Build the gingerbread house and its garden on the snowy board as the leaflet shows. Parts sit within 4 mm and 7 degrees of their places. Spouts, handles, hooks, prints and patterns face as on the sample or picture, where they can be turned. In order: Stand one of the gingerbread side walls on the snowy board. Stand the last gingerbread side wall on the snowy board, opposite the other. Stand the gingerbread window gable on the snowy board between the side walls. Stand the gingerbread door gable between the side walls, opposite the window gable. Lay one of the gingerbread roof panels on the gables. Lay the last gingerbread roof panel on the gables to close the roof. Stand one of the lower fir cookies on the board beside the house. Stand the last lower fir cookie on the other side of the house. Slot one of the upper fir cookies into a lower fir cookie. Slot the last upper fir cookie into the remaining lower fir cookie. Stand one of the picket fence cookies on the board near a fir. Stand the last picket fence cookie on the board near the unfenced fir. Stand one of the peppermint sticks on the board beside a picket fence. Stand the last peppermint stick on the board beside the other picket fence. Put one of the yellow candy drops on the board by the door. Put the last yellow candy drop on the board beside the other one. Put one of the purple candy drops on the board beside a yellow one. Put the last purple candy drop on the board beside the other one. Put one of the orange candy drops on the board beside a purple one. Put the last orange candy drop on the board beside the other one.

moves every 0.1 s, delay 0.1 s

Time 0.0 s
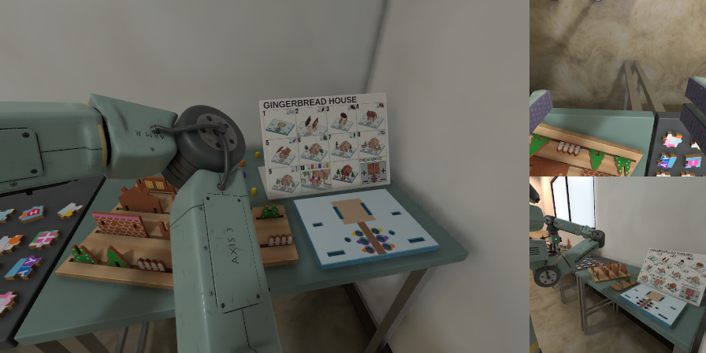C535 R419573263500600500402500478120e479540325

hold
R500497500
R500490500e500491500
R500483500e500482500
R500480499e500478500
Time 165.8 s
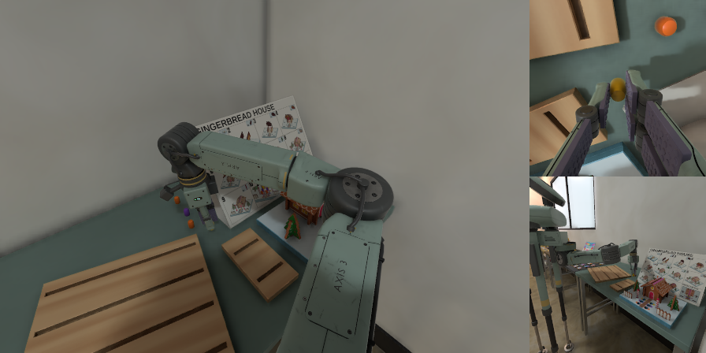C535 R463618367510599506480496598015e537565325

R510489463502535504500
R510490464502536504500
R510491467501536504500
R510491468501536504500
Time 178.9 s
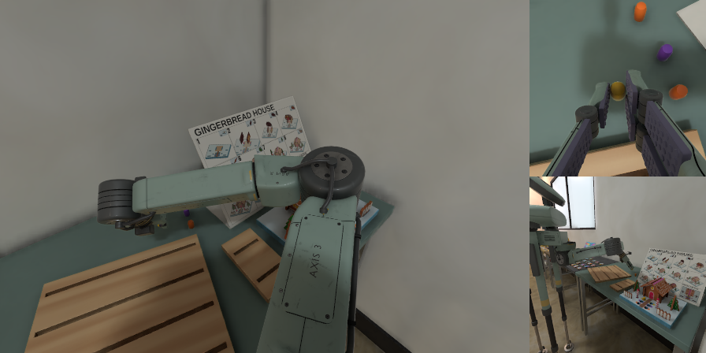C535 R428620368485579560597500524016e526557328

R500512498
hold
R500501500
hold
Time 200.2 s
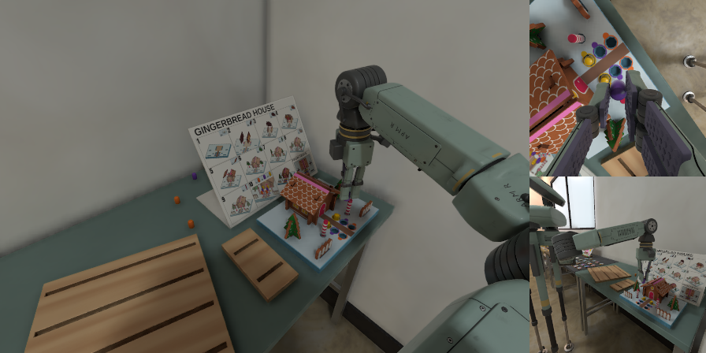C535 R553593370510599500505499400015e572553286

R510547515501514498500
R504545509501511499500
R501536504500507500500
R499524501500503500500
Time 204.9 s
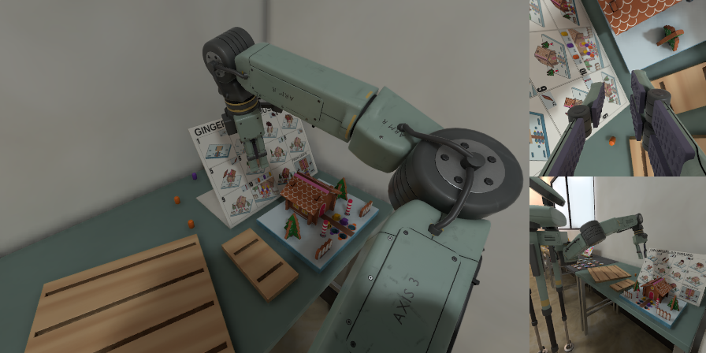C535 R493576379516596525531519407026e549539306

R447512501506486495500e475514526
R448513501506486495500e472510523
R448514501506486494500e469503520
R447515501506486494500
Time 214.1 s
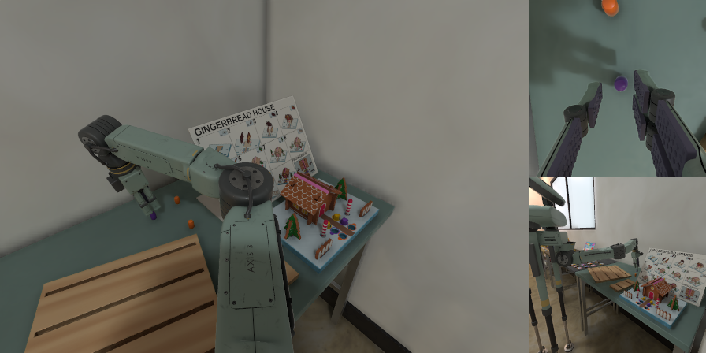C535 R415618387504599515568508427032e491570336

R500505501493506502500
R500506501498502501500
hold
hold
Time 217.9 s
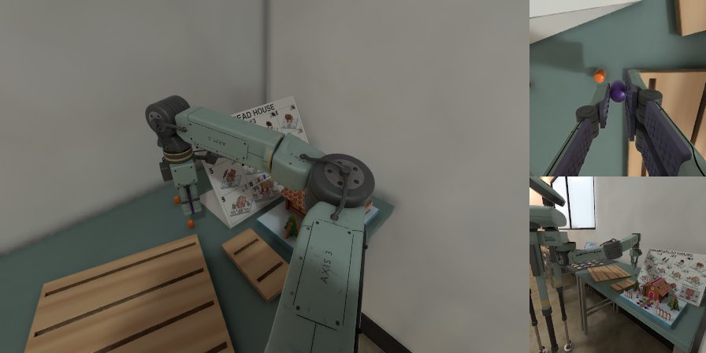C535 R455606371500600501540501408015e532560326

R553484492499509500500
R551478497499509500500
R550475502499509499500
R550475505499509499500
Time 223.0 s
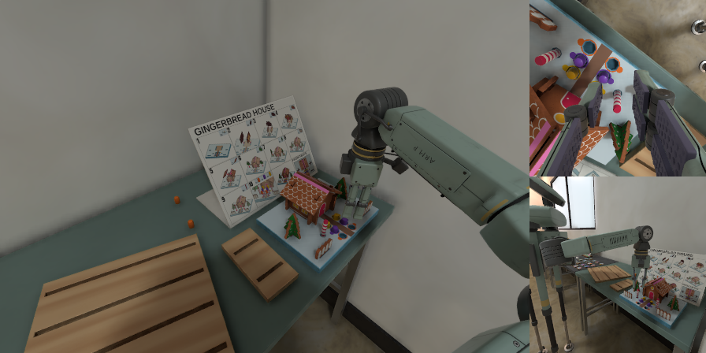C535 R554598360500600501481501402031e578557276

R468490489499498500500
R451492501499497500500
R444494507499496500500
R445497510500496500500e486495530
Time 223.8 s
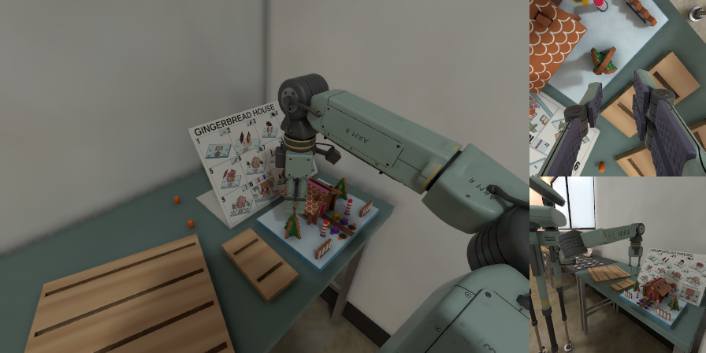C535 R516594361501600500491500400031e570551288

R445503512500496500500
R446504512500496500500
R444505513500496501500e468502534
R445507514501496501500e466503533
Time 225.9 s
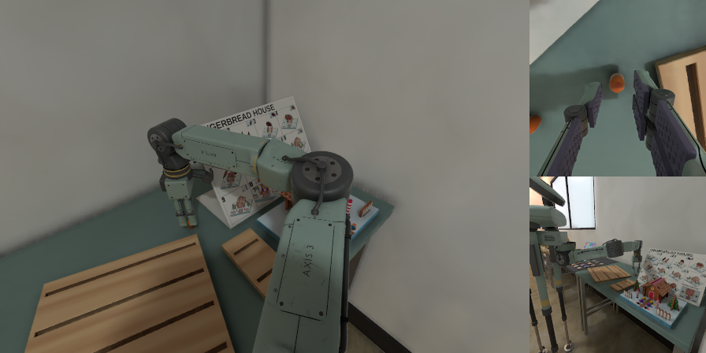C535 R446622378500600500510500400031e523561330

R500510500
R500506499
R500503500
R500501500
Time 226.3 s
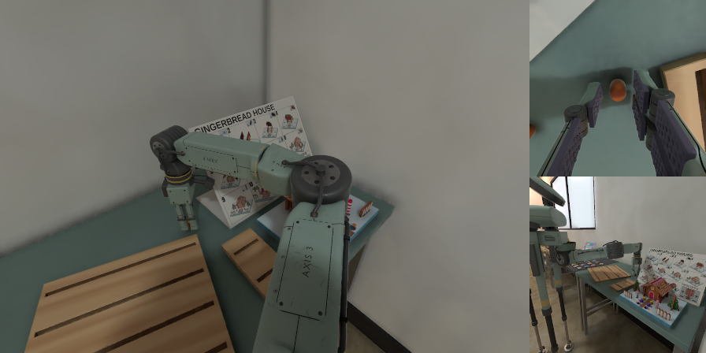C535 R447626378500600500510500400031e523563330

hold
hold
R500500500500500500478
hold
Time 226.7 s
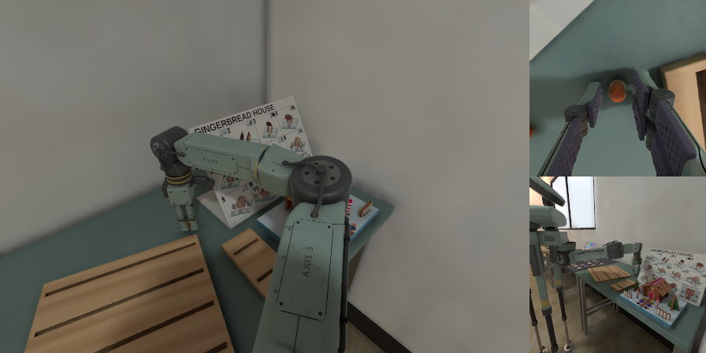C535 R447626378500600500510500400031e523563330

hold
hold
hold
hold
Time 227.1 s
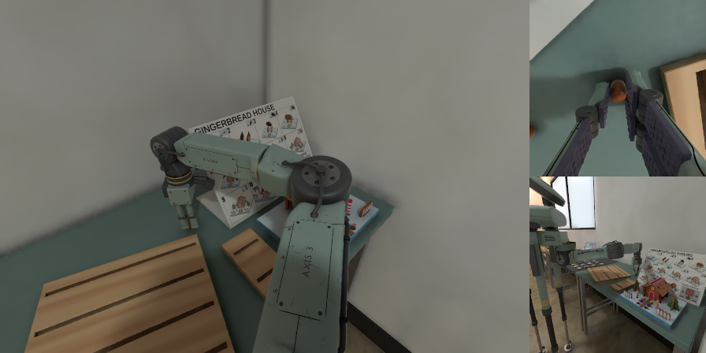C535 R447627378500600500510500400015e523563330

R500499500
R500492500
R501483500
R504470498
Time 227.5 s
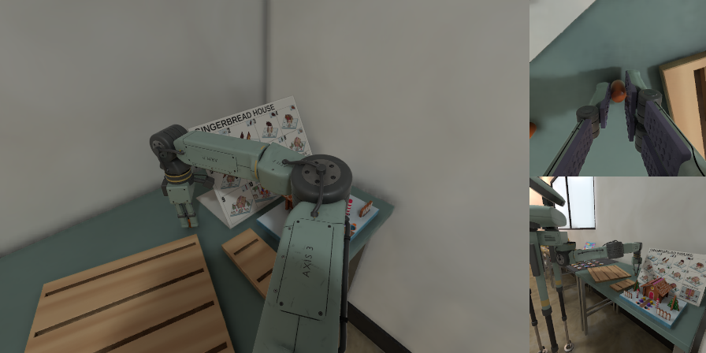C535 R447624378500600501510501400014e523562330

R509460496499501500500
R519459493499503500500e515483489
R530464490500504500500e525484485
R540475486500505500500e533487481
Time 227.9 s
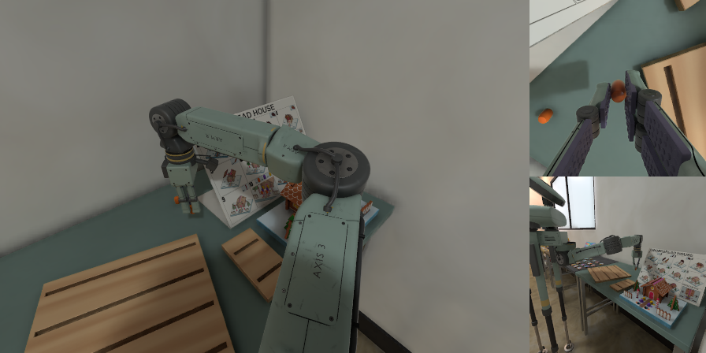C535 R453608375500600500507500400014e527555327

R546485484499506499500e538491477
R550495485499507499500e540496475
R551500487499508500500e539499474
R551503490499508500500e537502473
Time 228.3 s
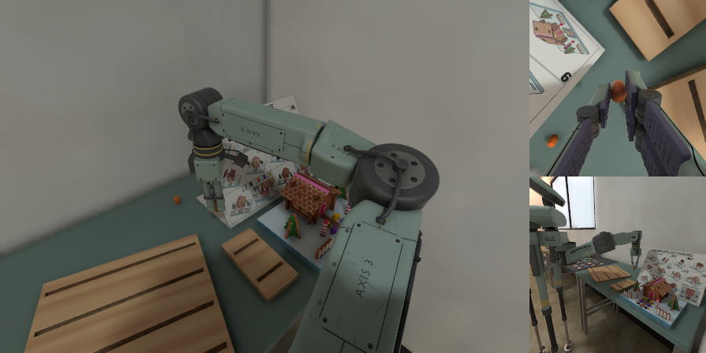C535 R473602369500600501497501400014e543551317

R551502494499508500500
R552499500500509499500
R552496505500509499500
R551493508500509500500
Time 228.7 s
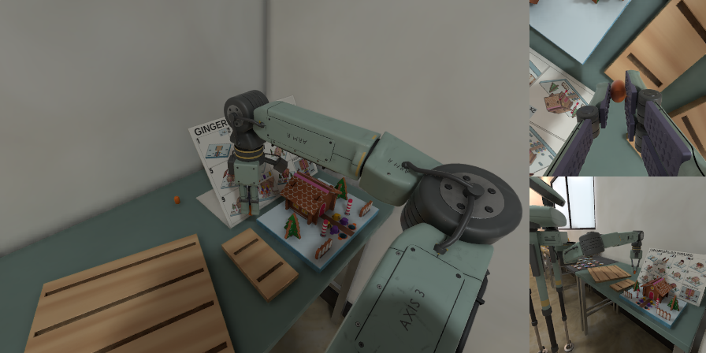C535 R495602367500600500485500401014e557551305

R551491509500509500500
R552491507500509499500
R552493503500508499500e515502481
R551497498500508500500
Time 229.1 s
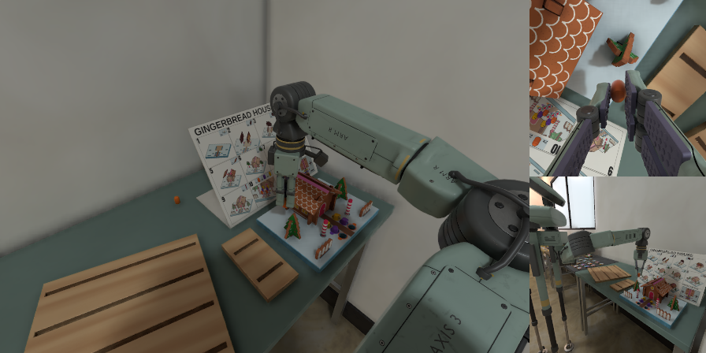C535 R517599370500600500472500404014e565550296

R553500495500508500500
R552505493500508499500
R550510492500508499500
R545520491500507500500
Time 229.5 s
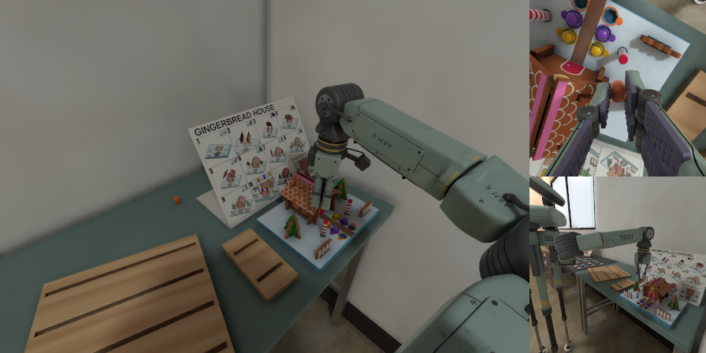C535 R539600368500600500461500408014e572552286

R540529491500507500500
R527534494500505499500
R515535497500504499500
R506527499
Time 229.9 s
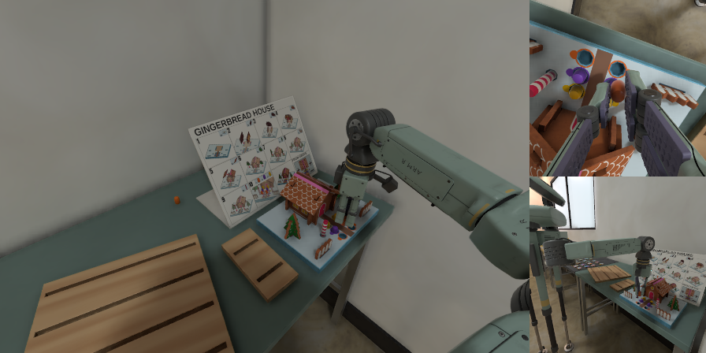C535 R554612364500600500453500412014e577558278

R501516499500501500500
R499508500
R500503500
R500500500
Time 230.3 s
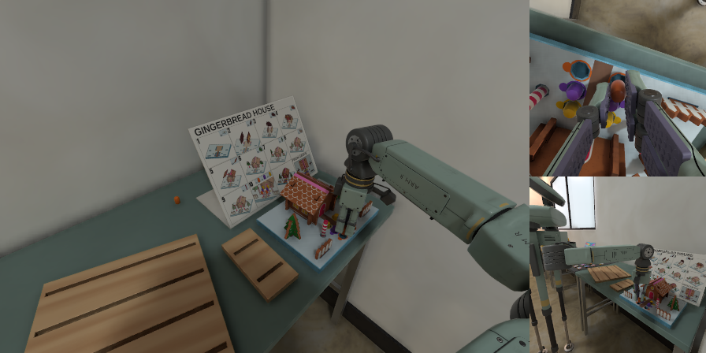C535 R555619364500600500451500413014e578562277

hold
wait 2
R500503500
R500505499
R500507499e501506501
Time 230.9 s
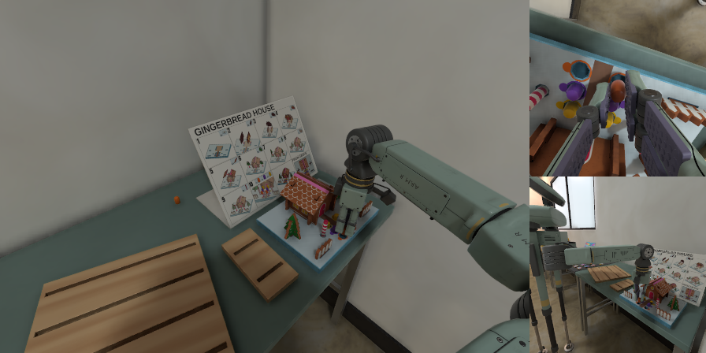C535 R555619364500600500451500413014e579562277

R500507500e501507501
R500507501
R499506500
R499506500
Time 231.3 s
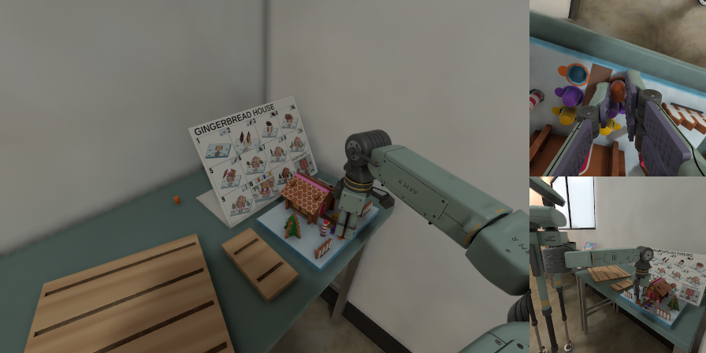C535 R555622364500600500451500413014e579564277

R500505500
hold
hold
hold
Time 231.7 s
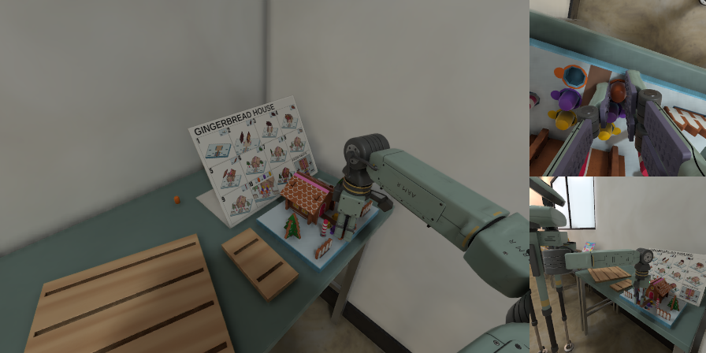C535 R555624364500600500451500413014e579565277

R500500500500500500517
hold
hold
hold
hold
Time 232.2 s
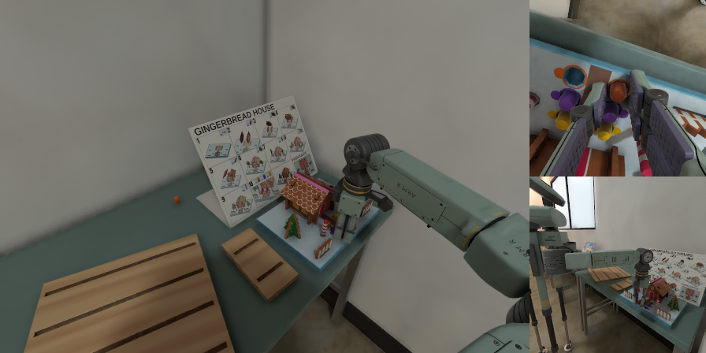C535 R555624364500600500451500413027e579565277

hold
R500496500
R500489500
R498477500500498500500
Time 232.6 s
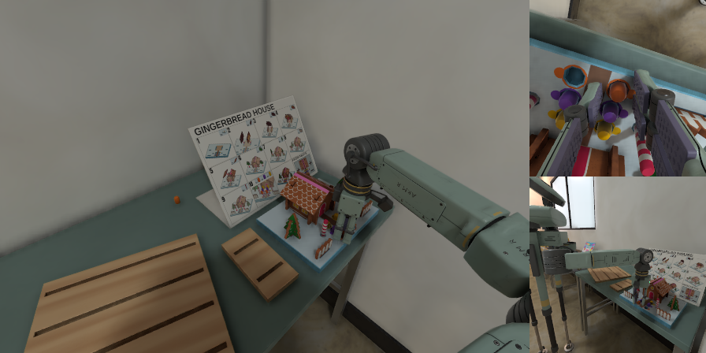C535 R555623364500600500451500413032e579565277

R494463500500496500500
R486456500500493500500
R475457501501490499500
R464463502501489499500
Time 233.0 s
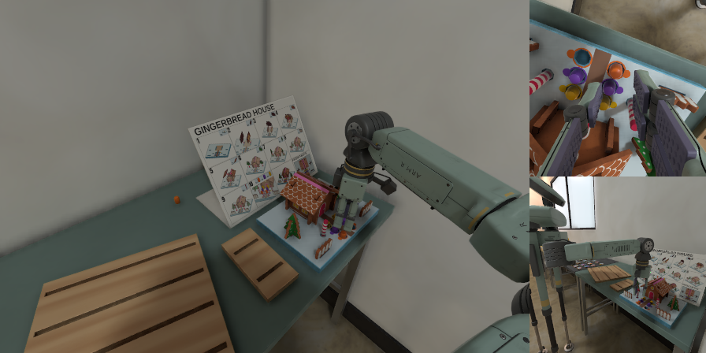C535 R552609364500600500457500410032e577558278

R457471502500488499500
R452477502500487499500
R449483503500486500500e486493522
R448488503501486500500
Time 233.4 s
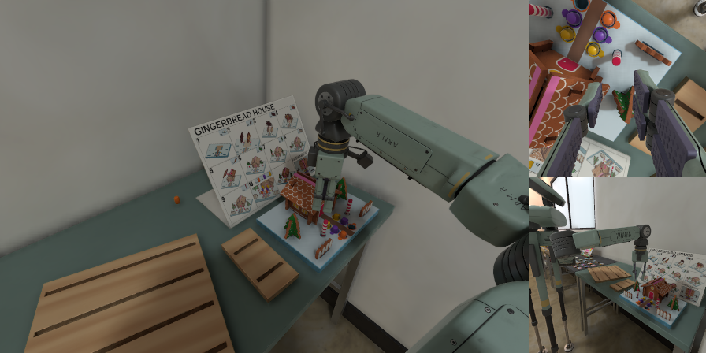C535 R534596365502600502474502404032e572550284

R447493503501485499500
R448495503501485499500
R447497503501484499500
R447499504501483499500
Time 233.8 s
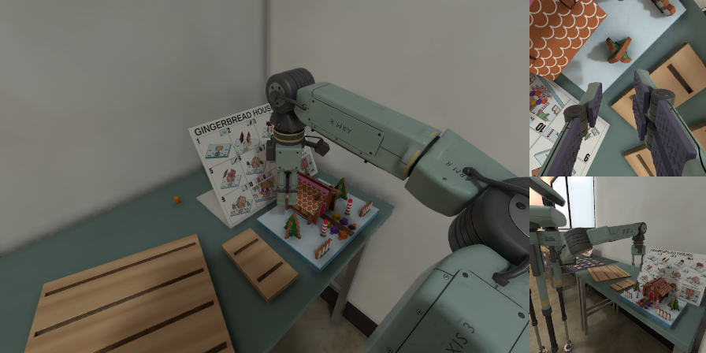C535 R511592367503600503496503400032e564547294

R447501504500483499500
R447503505500484499500e472502530
R447504505501484499500e470504529
R448506505501484499500
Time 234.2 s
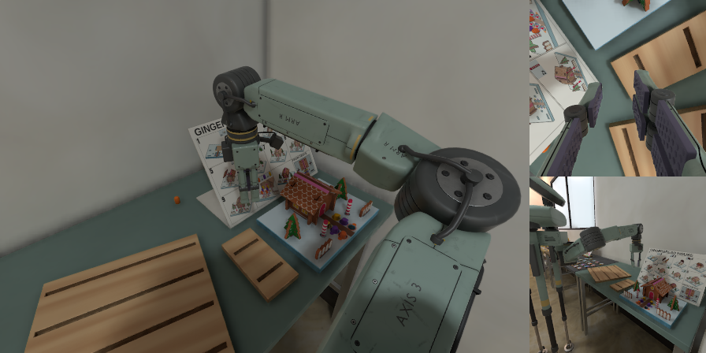C535 R488592368504600505521504402032e552546307

R448507505501484499500
R446508506501483499500
R449510507500484499500
R449512509500485499500
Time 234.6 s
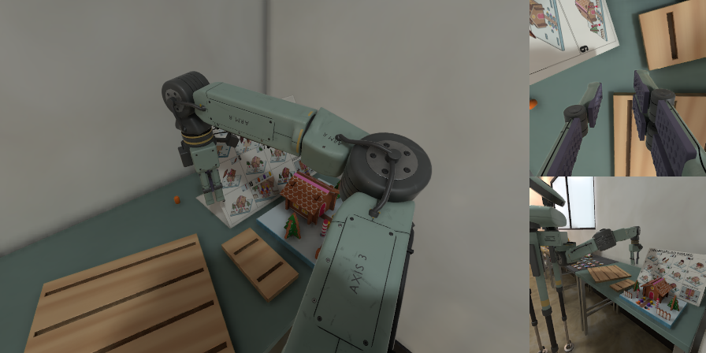C535 R465595371505600507544504410032e537547319

R450514511501485498500
R451517513501485498500
R455520517501486499500
R459523524501487499500
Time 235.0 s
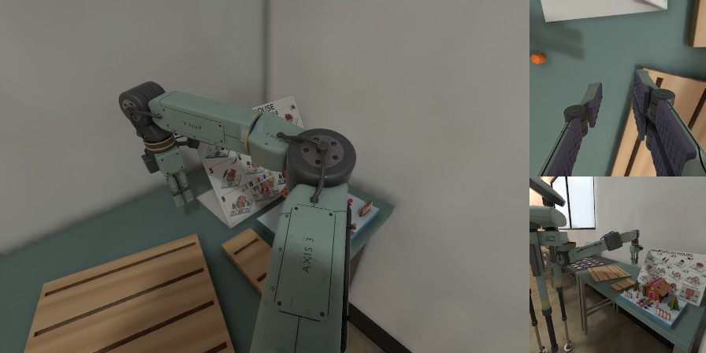C535 R443601376506600507564502423032e518550328

R466523532501488499500
R477520540501488499500
R488515548501489499500
R497513546501492499500
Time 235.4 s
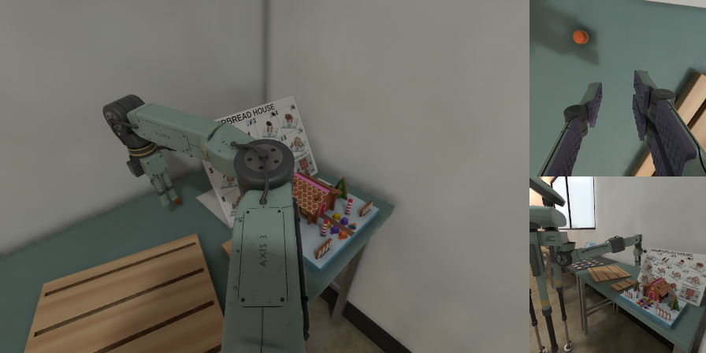C535 R428610389507599509577500437032e498557333

R502515535501495500500
R504516522
R504513510
R502509503
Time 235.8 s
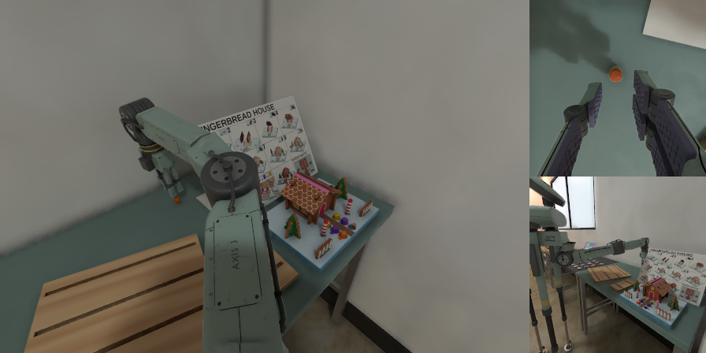C535 R428616404507599509582499443032e487563334

hold
hold
hold
R500505501
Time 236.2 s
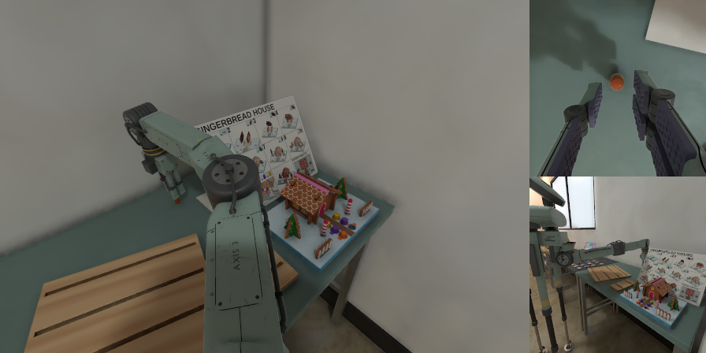C535 R428619404507599510582500443032e487565334

R500511502
R500514502
R500513501
R500510500
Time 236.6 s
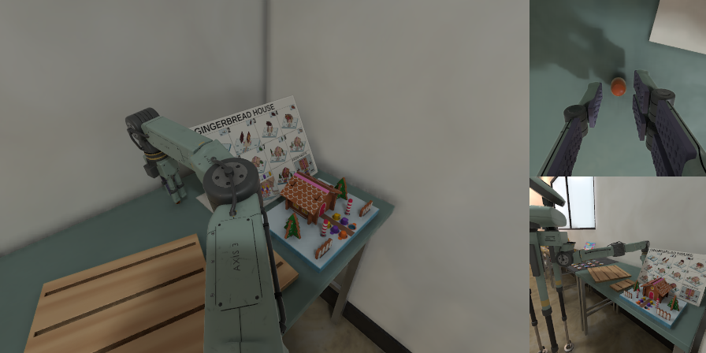C535 R428623405507599510582500443032e487566335

R501507500
hold
hold
hold
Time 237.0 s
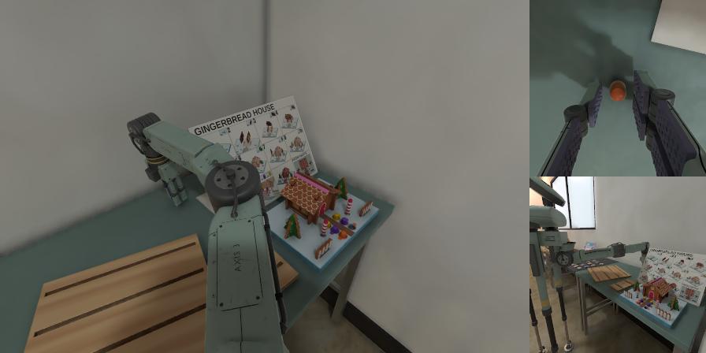C535 R428626405507599510582500443032e488568335

R500500500500500500478
hold
hold
hold
hold
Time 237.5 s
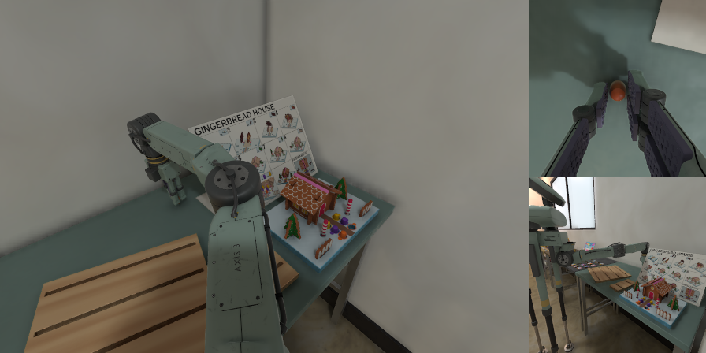C535 R428626405507599510582500443016e488568335

hold
hold
hold
R500496500
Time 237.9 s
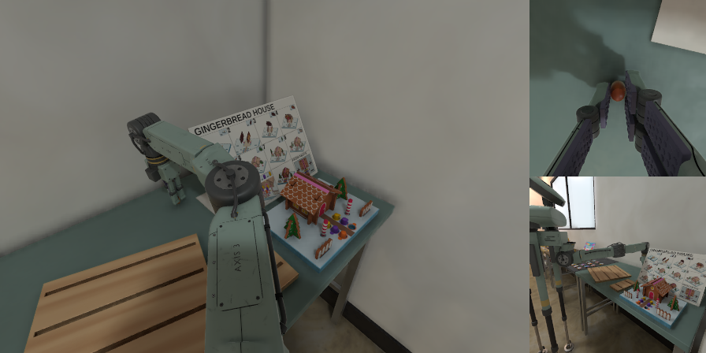C535 R428626405507599510582500443014e488568335

R500488499
R501479492500502500500
R502471479500506500500
R505467467500508500500
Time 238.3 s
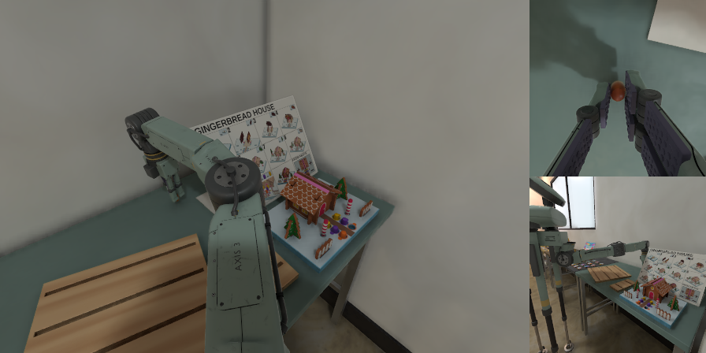C535 R428621404507599510582500442014e489565335

R506466459499509501500
R508464458498511501500
R510460463498512501500
R519458470499513500500e523478491
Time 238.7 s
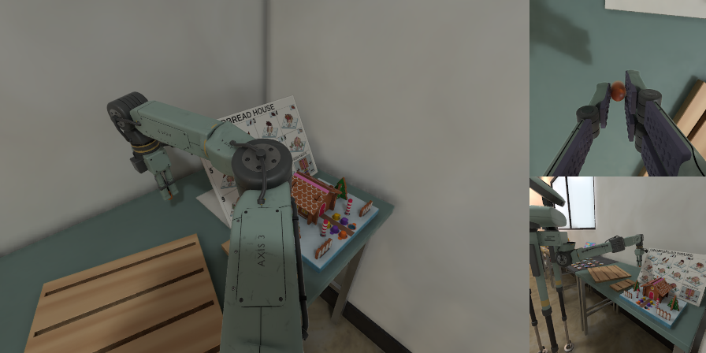C535 R430606388507599509573501432014e501555332

R532463478499513500500
R543470485498514501500
R550478491498515501500
R555484493498515500500
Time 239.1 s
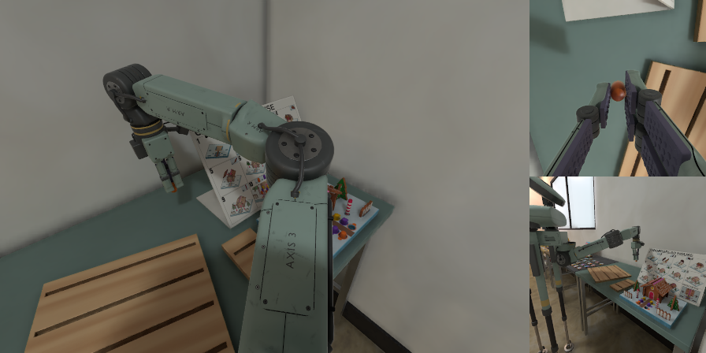C535 R443591377507599508558502419014e514546327

R557490495499515500500
R558494497499516500500
R559496498499516500500
R557498498499516500500
